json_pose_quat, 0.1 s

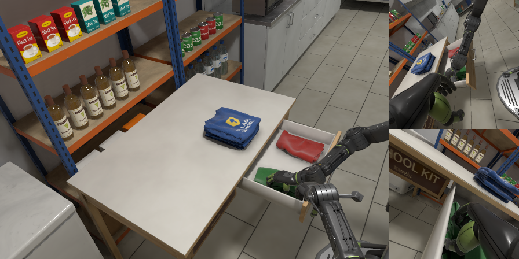R 496 44 725, 25 11 -96, 97 -9 25, 46, tips 15 17 124, 21 78 126, 4 78 125, -13 78 121, -27 80 109. L 306 212 944, 1 0 -100, -50 87 0, 49, tips 15 -15 124, 21 -79 125, 4 -79 125, -13 -79 122, -27 -81 109. Base. Camera 206 924 1872, 49 -59 -64, -82 -57 -10
{"right": {"position": [0.496, 0.044, 0.725], "rotation": [0.048, 0.725, 0.674, 0.131], "gripper": 0.046, "thumb": [0.015, 0.017, 0.124], "index": [0.021, 0.078, 0.126], "middle": [0.004, 0.078, 0.125], "ring": [-0.013, 0.078, 0.121], "little": [-0.027, 0.080, 0.109]}, "left": {"position": [0.306, 0.212, 0.944], "rotation": [0.004, -0.258, 0.966, -0.001], "gripper": 0.049, "thumb": [0.015, -0.015, 0.124], "index": [0.021, -0.079, 0.125], "middle": [0.004, -0.079, 0.125], "ring": [-0.013, -0.079, 0.122], "little": [-0.027, -0.081, 0.109]}, "base": [0.000, 0.000, 0.000]}

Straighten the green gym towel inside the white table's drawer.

{"right": {"position": [0.496, 0.044, 0.723], "rotation": [0.049, 0.726, 0.674, 0.132], "gripper": 0.061, "thumb": [0.015, 0.003, 0.124], "index": [0.021, 0.090, 0.126], "middle": [0.005, 0.090, 0.126], "ring": [-0.013, 0.090, 0.121], "little": [-0.027, 0.092, 0.108]}, "left": {"gripper": 0.048, "thumb": [0.015, -0.016, 0.125], "middle": [0.004, -0.078, 0.125], "ring": [-0.012, -0.079, 0.122], "little": [-0.027, -0.080, 0.109]}}
